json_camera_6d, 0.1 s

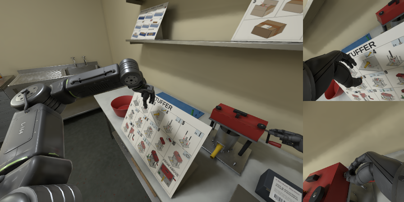R 588 152 501, -56 -15 81, 83 -9 55, 13, tips 12 23 105, 20 48 105, 9 50 104, -9 36 47, -18 35 42. L -14 15 507, 0 86 52, -50 45 -74, 36, tips 13 -15 104, 20 -64 106, 5 -64 105, -8 -34 55, -18 -33 50. Base. Head 30 31. Camera 601, 0 -85 -52
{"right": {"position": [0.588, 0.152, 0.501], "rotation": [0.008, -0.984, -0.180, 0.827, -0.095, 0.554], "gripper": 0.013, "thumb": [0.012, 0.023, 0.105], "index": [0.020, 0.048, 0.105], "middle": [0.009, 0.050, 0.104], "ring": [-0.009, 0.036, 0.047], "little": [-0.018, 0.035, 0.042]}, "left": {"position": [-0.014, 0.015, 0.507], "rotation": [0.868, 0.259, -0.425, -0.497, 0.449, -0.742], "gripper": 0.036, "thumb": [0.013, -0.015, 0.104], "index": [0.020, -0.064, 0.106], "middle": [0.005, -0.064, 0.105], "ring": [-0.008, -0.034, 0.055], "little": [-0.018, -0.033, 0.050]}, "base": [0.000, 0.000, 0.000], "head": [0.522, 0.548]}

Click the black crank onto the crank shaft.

{"right": {"position": [0.584, 0.150, 0.505], "rotation": [0.008, -0.984, -0.180, 0.826, -0.095, 0.556], "gripper": 0.000, "thumb": [0.016, 0.051, 0.094], "index": [0.018, 0.040, 0.102], "middle": [0.005, 0.036, 0.097], "ring": [-0.009, 0.036, 0.047], "little": [-0.018, 0.035, 0.043]}, "left": {"position": [-0.014, 0.015, 0.508], "rotation": [0.868, 0.258, -0.425, -0.497, 0.449, -0.742], "gripper": 0.037, "thumb": [0.013, -0.014, 0.104], "index": [0.020, -0.064, 0.105], "middle": [0.005, -0.064, 0.105], "ring": [-0.008, -0.034, 0.055], "little": [-0.018, -0.033, 0.050]}, "base": [0.000, 0.000, 0.000], "head": [0.520, 0.549]}
